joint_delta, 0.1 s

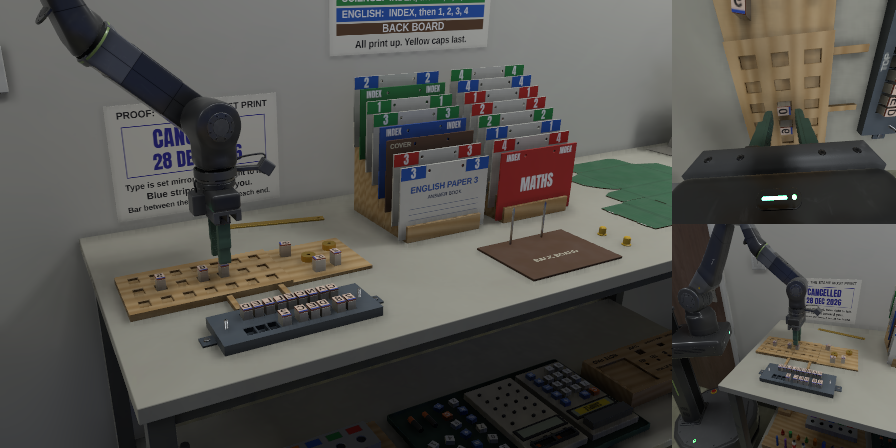R joints 16 45 85 0 50 7, 533 -205 904, 0 0 -100, -40 -92 0, 31. Torso joints 481. Base. Camera -112 -1001 1343, 72 60 -36, 64 -77 0

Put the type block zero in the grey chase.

R501503500501497499500
